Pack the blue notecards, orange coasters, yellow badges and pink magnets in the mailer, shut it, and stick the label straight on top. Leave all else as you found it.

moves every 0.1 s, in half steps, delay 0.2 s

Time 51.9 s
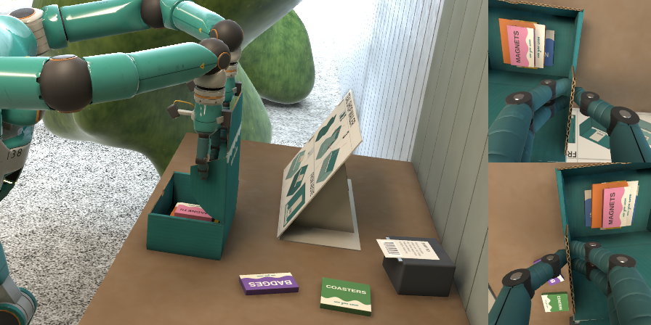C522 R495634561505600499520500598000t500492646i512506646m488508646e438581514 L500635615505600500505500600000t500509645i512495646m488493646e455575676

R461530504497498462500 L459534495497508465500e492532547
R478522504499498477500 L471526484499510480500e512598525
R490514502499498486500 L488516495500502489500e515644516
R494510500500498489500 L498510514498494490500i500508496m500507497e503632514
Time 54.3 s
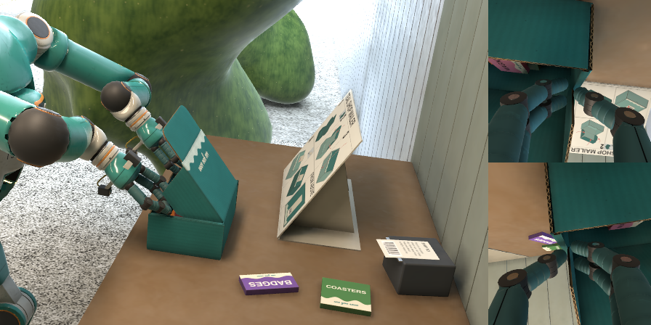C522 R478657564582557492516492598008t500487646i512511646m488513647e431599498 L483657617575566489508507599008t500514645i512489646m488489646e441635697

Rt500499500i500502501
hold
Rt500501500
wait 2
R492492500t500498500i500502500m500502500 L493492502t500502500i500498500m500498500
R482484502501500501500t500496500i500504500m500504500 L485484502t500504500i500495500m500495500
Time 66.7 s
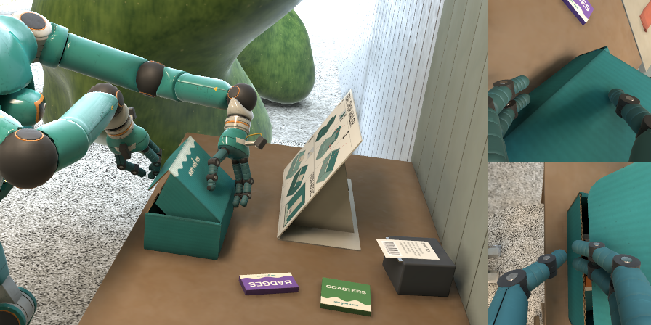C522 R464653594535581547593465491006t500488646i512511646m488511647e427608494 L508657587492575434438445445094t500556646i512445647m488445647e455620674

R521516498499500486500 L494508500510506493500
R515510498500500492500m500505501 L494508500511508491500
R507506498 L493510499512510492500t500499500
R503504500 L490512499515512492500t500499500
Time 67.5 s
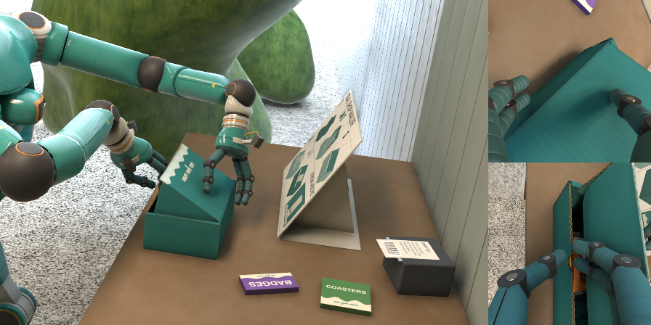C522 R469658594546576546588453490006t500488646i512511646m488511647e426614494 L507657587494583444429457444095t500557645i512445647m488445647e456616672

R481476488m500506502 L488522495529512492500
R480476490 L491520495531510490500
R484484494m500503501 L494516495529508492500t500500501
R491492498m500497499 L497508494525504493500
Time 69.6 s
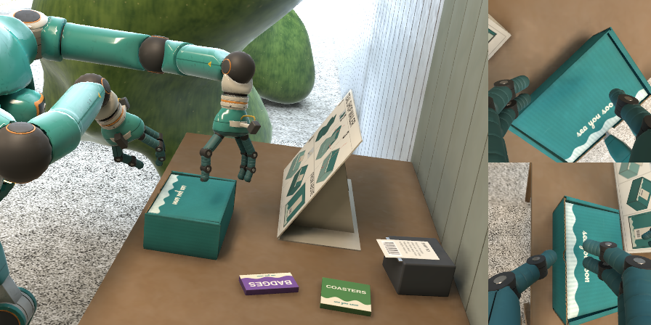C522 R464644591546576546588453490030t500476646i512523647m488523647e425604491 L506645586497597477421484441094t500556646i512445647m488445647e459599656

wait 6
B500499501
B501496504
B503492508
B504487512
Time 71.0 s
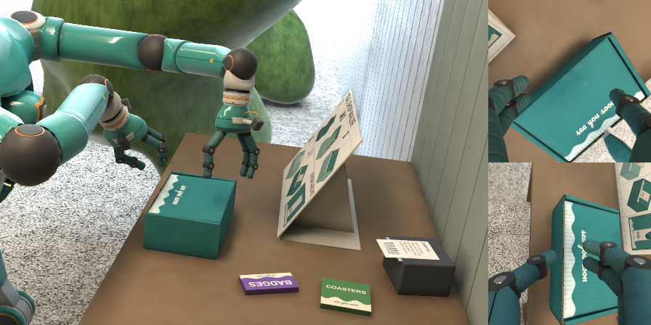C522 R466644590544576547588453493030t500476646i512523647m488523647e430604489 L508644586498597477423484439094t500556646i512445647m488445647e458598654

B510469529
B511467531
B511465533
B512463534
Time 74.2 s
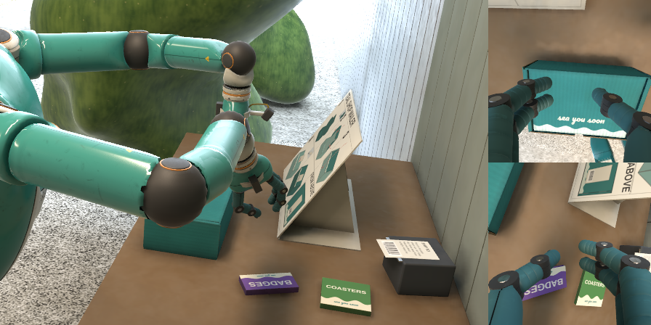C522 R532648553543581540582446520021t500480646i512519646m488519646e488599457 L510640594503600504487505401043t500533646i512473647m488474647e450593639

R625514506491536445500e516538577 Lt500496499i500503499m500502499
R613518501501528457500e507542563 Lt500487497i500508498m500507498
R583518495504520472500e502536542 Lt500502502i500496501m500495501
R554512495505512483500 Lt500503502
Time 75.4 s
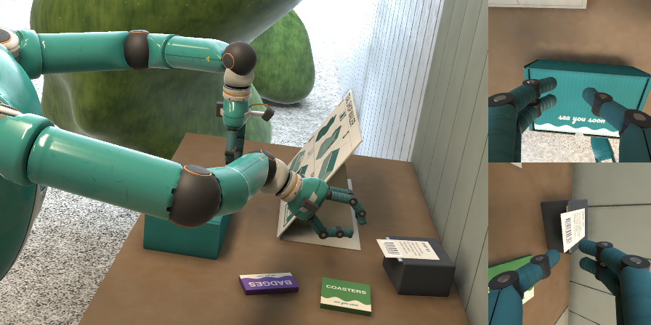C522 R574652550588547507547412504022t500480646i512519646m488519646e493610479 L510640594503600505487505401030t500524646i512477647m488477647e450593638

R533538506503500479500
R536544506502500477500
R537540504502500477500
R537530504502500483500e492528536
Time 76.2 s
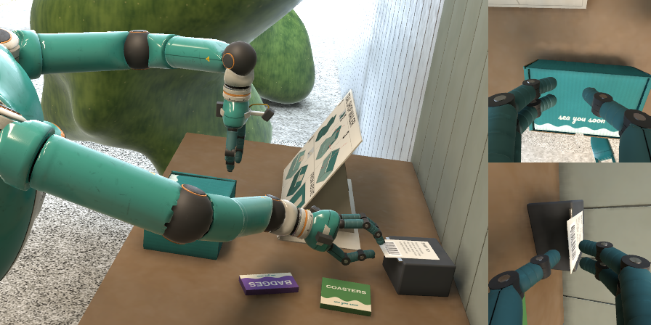C522 R587663551597525507525403502020t500481646i512518646m488518646e490623490 L510640594503600505487505401030t500524646i512477647m488477647e450593638

R511500500t500504500i500496500m500495500
R506498500t500505500i500496500m500495500
Rt500504500i500496500m500495500
Rt500504500i500496500m500495500
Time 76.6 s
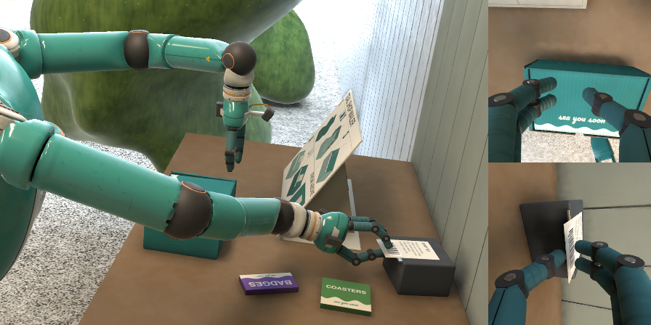C522 R591664552597525507524403502009t500487645i512513646m488513647e490624493 L510640594503600505487505401030t500524646i512477647m488477647e450593638

Rt500504500i500496500m500495500
Rt500504500i500496500m500496500
Rt500499500i500496500m500500499
Rt500503498i500499499m500496498
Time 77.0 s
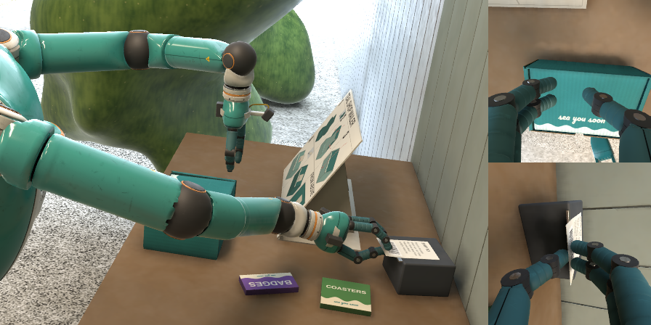C522 R591663552597525507524403502000t500492645i512509646m488508647e490623494 L510640594503600505487505401030t500524646i512477647m488477647e450593638

Rt500508496i500496498m500493497 L500498497
Rt500514493i500493496m500490496
Ri500492496m500490496 L500500500
Rt500512494
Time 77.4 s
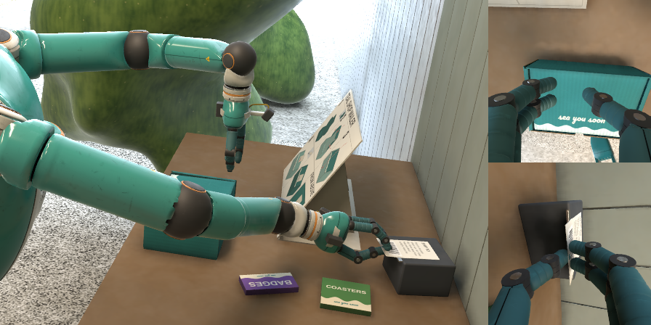C522 R591664552597525507524403502000t500492645i512507646m488507647e490623494 L510640594503600505487505401030t500524646i512477647m488477647e450593638

Rm500489495
hold
hold
R500498500m500490496
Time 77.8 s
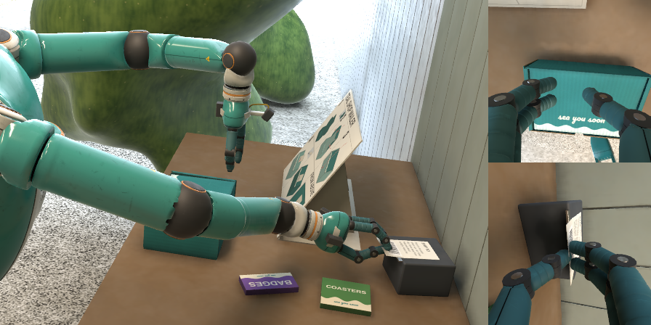C522 R591663552597524507524403502000t500494645i512507646m488507646e490623494 L510640594503600505487505401030t500524646i512477647m488477647e450593638

R500490500
R497474500
R492456500
R484440499
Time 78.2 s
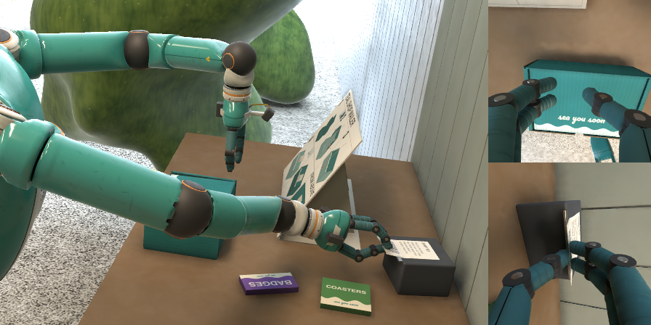C522 R591662552597525507524403502000t500494645i512507646m488507646e490623493 L510640594503600505487505401030t500524646i512477647m488477647e450593638

R479430497e513460466
R471426493501500499500e511456461
R464424486504504498500e507460457
R452426475510508498500e502466450
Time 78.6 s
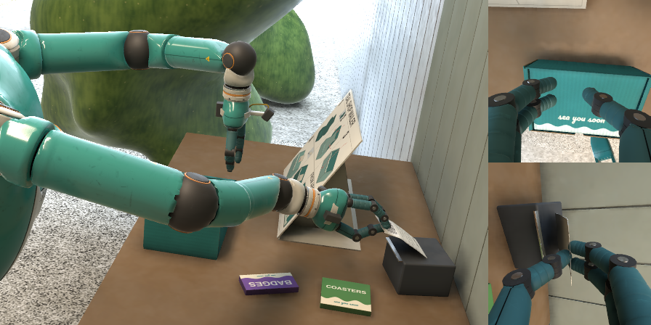C522 R588649551597524507524403502000t500494645i512507646m488506646e492617487 L510640594503600505487505401030t500524646i512477647m488477647e450593638

R439434463516512501500e499474445
R429440453517516499500e495480444
R420448451518518498500e494486451
R415454454518520498500e494488459
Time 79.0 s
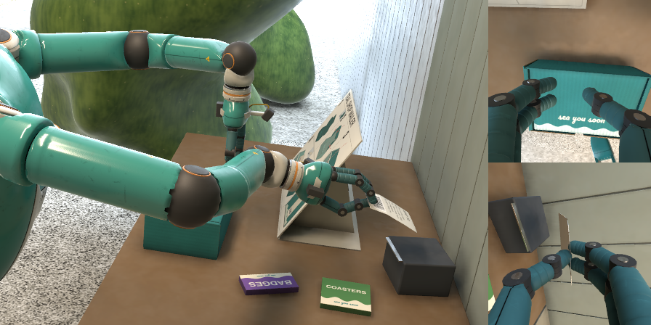C522 R578635547597523504524403494000t500494645i512507646m488506646e493609477 L510640594503600505487505401030t500524646i512477647m488477647e450593638

R410460456514520499500e495490470
R411464461511520500500e496494483 L500498500
R414470467507520501500e499496499
R420480475504520501500e502500510
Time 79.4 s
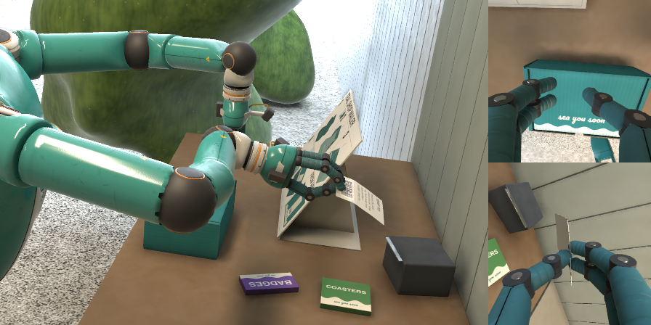C522 R557624536597522493520405478000t500494645i512507646m488506646e491606467 L510640594503600505487505401030t500524646i512477647m488477647e450593638

R424484482501520501500e505500521
R435490500e511466532
R456496509497506503500e513398536
R476498494497508503500e503368535
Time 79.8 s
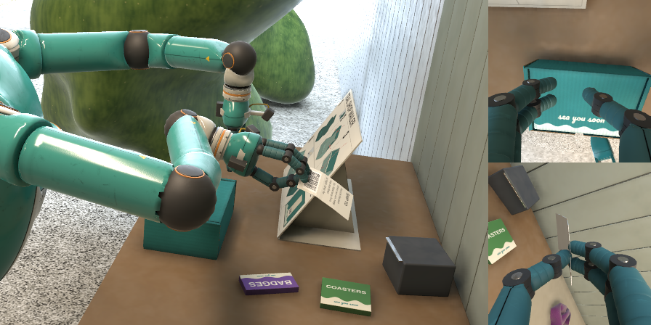C522 R540620531595524481518405473000t500494645i512507646m488506646e491606467 L510640594503600505487505401030t500524646i512477647m488477647e450593638

R484496485499510501500e497404524
R481498491500508503500e497446521
R480502498499506504500e498462523
R480496501497506503500e494448530
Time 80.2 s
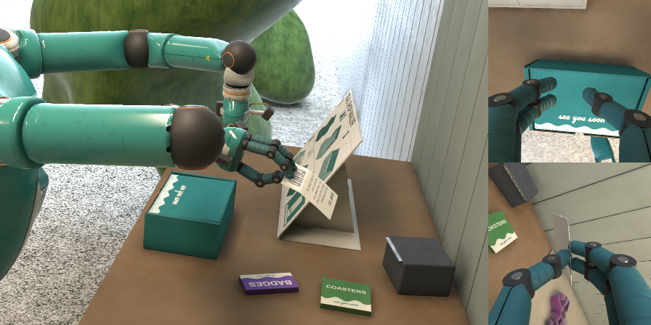C522 R534619530594523476517405473000t500494645i512507646m488506646e492584473 L510640594503600505487505401030t500524646i512477647m488477647e450593638

R459498503496508504500e484414559
R432496506493514507500e470390595
R414496511489518509500e461398613
R407498518486520512500e457422618
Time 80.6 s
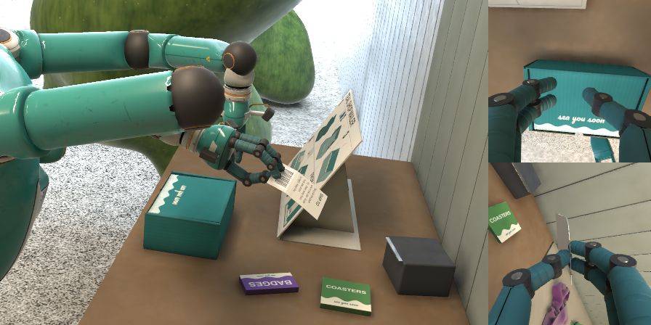C522 R527618530592525471518405474000t500494645i512507646m488506646e491572481 L510640594503600505487505401030t500524646i512477647m488477647e450593638

R406504531484518515500e452446617 Le500498500
R406508546482514516500e444458620
R411516562484506518500e434468619
R420514575489500517500e419462608
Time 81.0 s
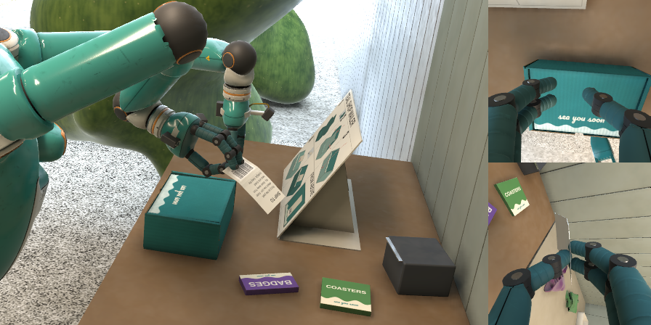C522 R507618535586529457523404482000t500494645i512507646m488506646e482554506 L510640594503600505487505401030t500524646i512477647m488477647e450592638

R430518585492492517500e415470598 L500496497
R442526593496484516500e438498579 L500502492
R456528598500478511500e461516560 L504502484
R469532599505474510500e476524546 L506504476499502501500
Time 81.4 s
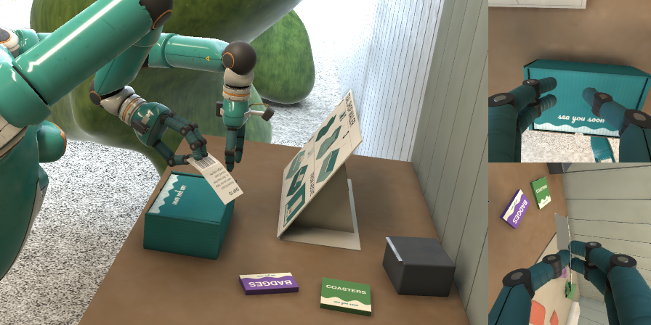C522 R491622552583535457534407490000t500494645i512507646m488506646e466547530 L510640594503600505487505401030t500524646i512477647m488477647e450593638

R481532597507472507500e480524539 L506500470
R490532591510472504500 L506500467499502499500
R496538581510476501500 L506502467501502499500
R501544564507480501500 L506502470500504500500
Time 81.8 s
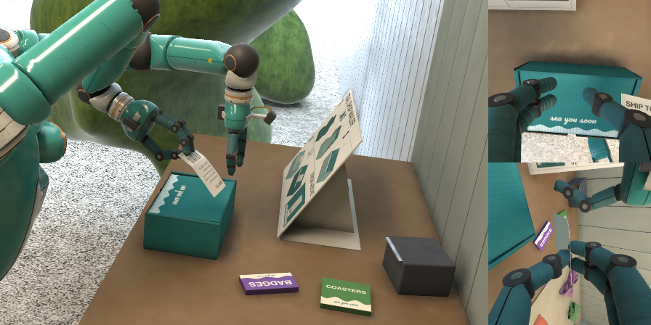C522 R485629574587541474541409494000t500494645i512507646m488506646e459551541 L511640588502600504486504401030t500524646i512477647m488477647e452593635

R502542542506486500500 L505500474
R501534520 L503500481
R500520506 L502500489
R499508499501498501500
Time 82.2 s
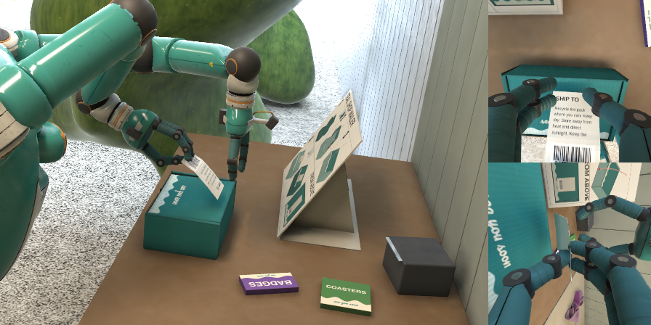C522 R485637586590542487542409494000t500494645i512507646m488506646e458559548 L512640582503600504484504401030t500524646i512477647m488477647e454593630

hold
R500500500
hold
R500502500 L497502500500500497500
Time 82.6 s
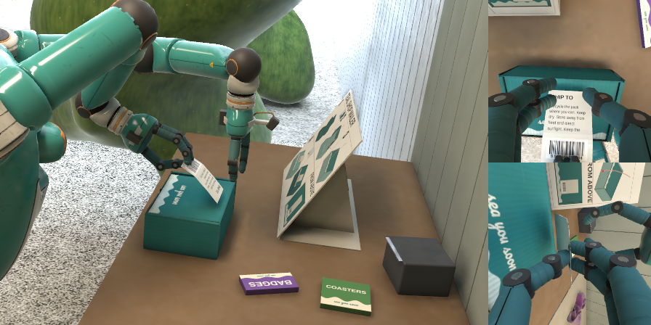C522 R485639586590542488542409494000t500494645i512507646m488506646e458561548 L512641581503600504484504401030t500524646i512477647m488477647e454593629

R497506500 L492506500501500493500
R493512502 L486510503500500489500
R490516502 L482512502498500485500
R489520500500502500500 L480512504498500482500
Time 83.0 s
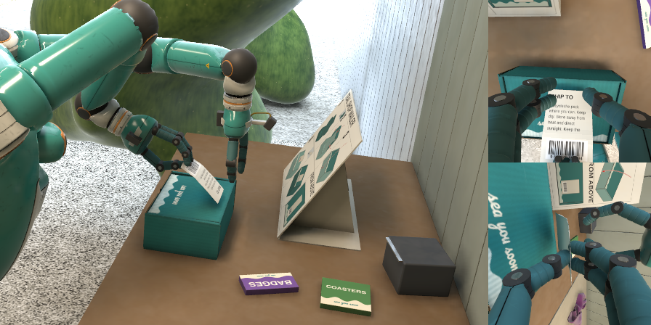C522 R485640587590542488542409494000t500494645i512507646m488506646e458561548 L511641581506600504484505401030t500524646i512477647m488477647e454593630

R489524500 L480512504498500482500
R486530501 L480516504498500485500
R479534502e482524522 L476522502497500489500
R476538502t500510495i500492496m500490495 L473530503498500493500
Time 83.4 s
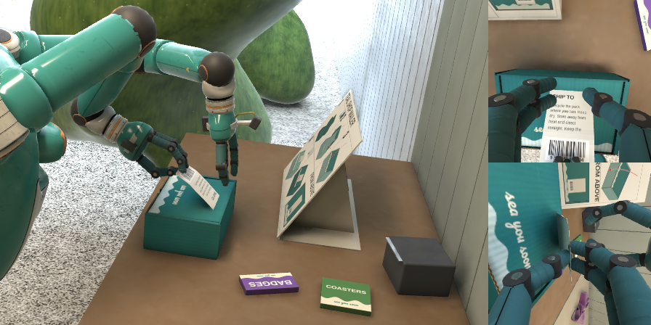C522 R482645587590543487542409494000t500494645i512507646m488506646e457565551 L507644582519598502485505401030t500524646i512477647m488477647e450596639

R482536502 L472534504
R489528500 L475536504
R496516502 L478534504
R500508500 L485530502
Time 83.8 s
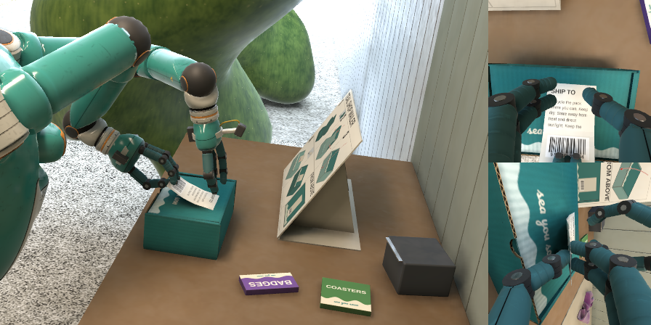C522 R478652587590542487542409494000t500494645i512507646m488506646e455571555 L501651583524597501485505401030t500524646i512477647m488477647e447600645

L492526500
R501500499 L499520501
L500516500
L500510500
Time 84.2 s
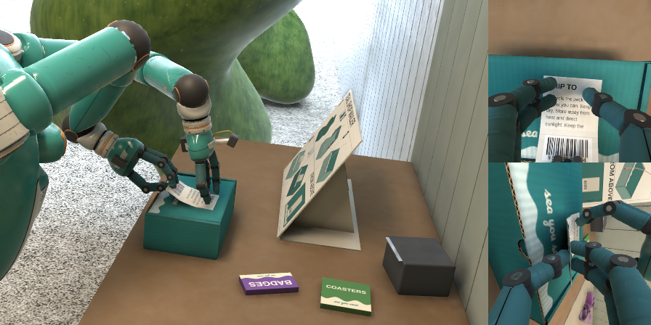C522 R478654587590542487542409494000t500494645i512507646m488506646e454572556 L498657583524597501485505401030t500524646i512477647m488477647e445603647

R503500500 L500510500
hold
hold
hold
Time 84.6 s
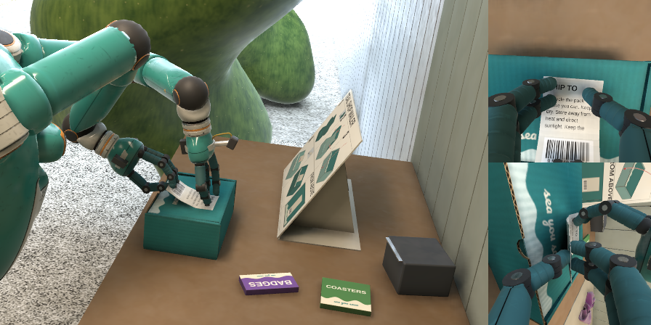C522 R478654587590542487542409494000t500494645i512507646m488506646e455572556 L498657583524597501485505401030t500524645i512477647m488477646e445604647

Lt500501500
hold
hold
R503500500
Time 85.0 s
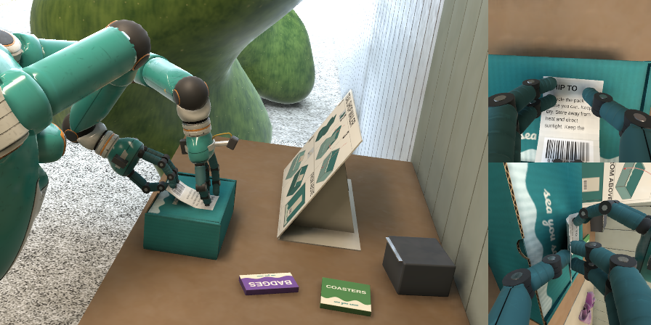C522 R478654587590542487542409494000t500494645i512507646m488506646e455572556 L498657583524597501485505401030t500524645i512477647m488477646e445604647

hold
Lt500501501
hold
Rt500505498i500496498m500495498 L500510500
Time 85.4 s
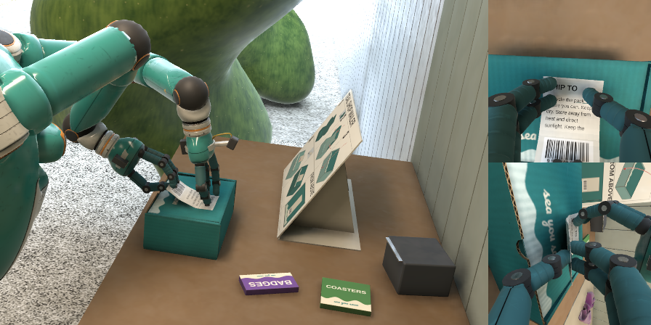C522 R478654587590542487542409494000t500494644i512507646m488506646e455572556 L499657583524597501486504401030t500524645i512477647m488477646e445604647

R500498500t500500499i500499500m500499500 L500514500
R497498500t500498500i500502500m500501500 L500516500
R497498500t500497500i500503500m500503500
R494498500t500497500i500505500m500504500 Lt500502501
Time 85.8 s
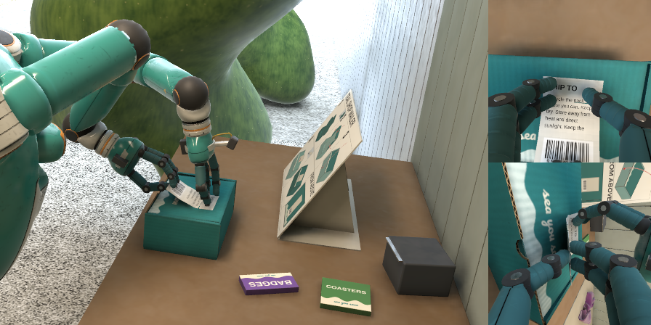C522 R478653587590542487542409494000t500493645i512507646m488507646e455572556 L499657583524597501486504401029t500524645i512477647m488477646e445604647

R494498500t500494500i500506500m500507500 Lm500500501
R494498500t500494499m500506500
R494498500t500495499i500503501
R493498502i500502501 Lt500503501
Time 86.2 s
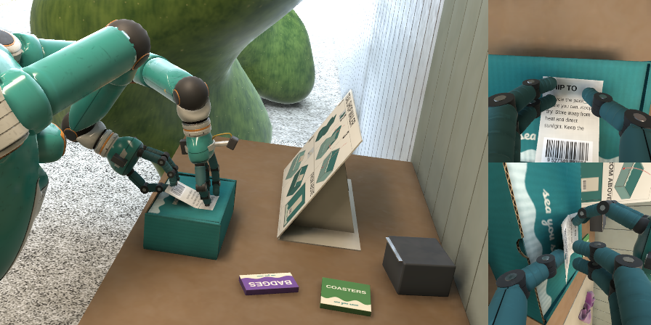C522 R478653587590542487542409494009t500485646i512512646m488512646e454572556 L499657583524597501486504401029t500523645i512477647m488477646e445604647

hold
R493498502t500502499
R492498503t500503499
R490498502t500504499
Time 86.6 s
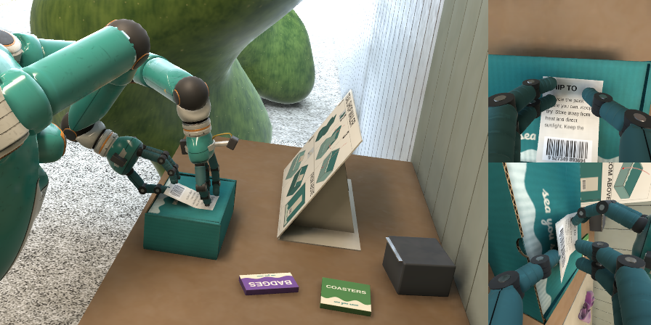C522 R478653587590542487542409494017t500480646i512515646m488515646e454572556 L499657583524597501486504401029t500523645i512477647m488477646e445604647

Lm500501501
R490498502t500504498 Lt500503502
Rt500504498
R490498502 Lt500504502
